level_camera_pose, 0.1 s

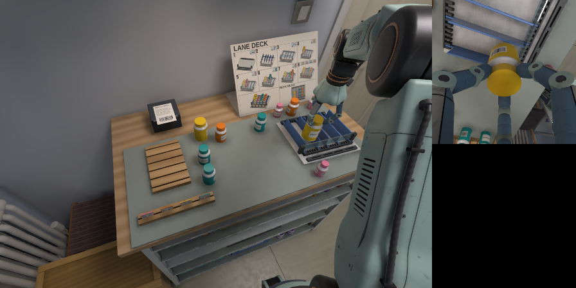R 352 505 545, 0 100 0, 8 0 -100, 38, tips 0 -26 146, 23 13 146, -25 15 146. Base. Head -19 50. Camera 1518, 0 76 65, 100 0 0
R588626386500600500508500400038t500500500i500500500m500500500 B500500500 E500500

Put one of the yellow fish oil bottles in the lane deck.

R588631386500600500508500400023t500511496i484491493m516493494
